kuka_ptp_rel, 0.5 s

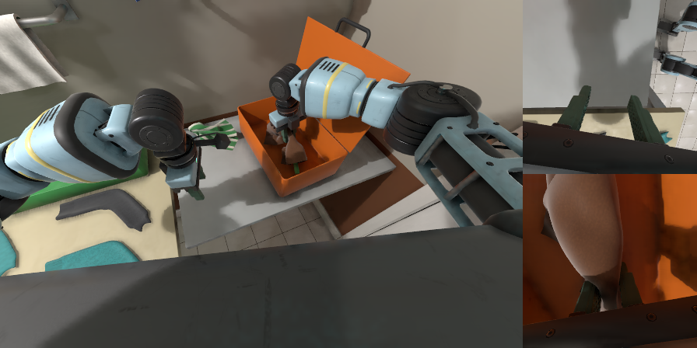R joints 110 15 -97 59 82 -86 24, 625 -154 845, 0 -17 -98, 36 -92 16, 21. L joints 99 36 -75 121 81 -101 -6, 408 127 919, 1 0 -100, -100 -2 -1, 50. Torso joints 415. Base. Head -6 57. Camera 179 -7 1308, 54 -5 -84, -10 -99 0

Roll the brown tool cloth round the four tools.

R: PTP_REL {A1 0.10, A2 -0.07, A3 0.07, A4 -0.04, A5 0.04, A6 -0.14, A7 0.00}
R: GRIP(17.0)
